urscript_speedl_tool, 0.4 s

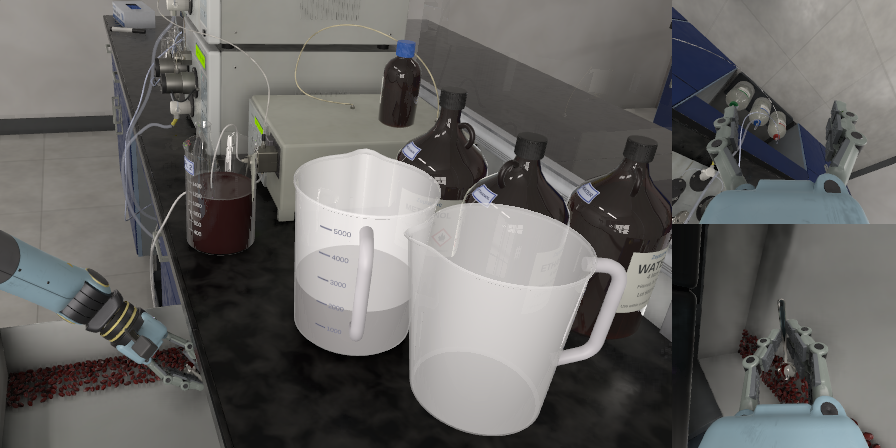R -159 732 827, 75 66 6, -52 63 -58, 7. L -755 441 1402, 0 100 0, -91 0 42, 104. Camera 1425, 4 46 88, 100 -8 0

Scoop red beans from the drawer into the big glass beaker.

speedl(in_tool([-0.090, -0.015, -0.039, 0.00, 0.00, 0.00]), a=5) # right
rq_move(255) # right
speedl(in_tool([0.000, 0.000, 0.000, 0.00, 0.00, 0.00]), a=5) # left
rq_move(0) # left
